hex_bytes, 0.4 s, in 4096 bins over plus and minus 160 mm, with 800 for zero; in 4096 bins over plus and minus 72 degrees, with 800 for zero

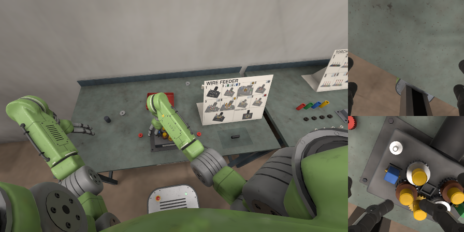R -65 705 347, 0 100 1, 80 0 61, 126, tips 18 -75 146, 18 72 147, -18 25 146, -18 -25 147. L -472 620 254, 0 100 0, 80 0 61, 126, tips 18 74 147, 18 -74 147, -18 -74 147, -18 74 147. Base. Head -8 58. Camera 825, 0 85 53, 100 0 0

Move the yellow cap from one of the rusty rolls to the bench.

7DE812852800800800000800800800800800800800800800800800800800800800800800800000800800800800800800800800800800800800800800800800800
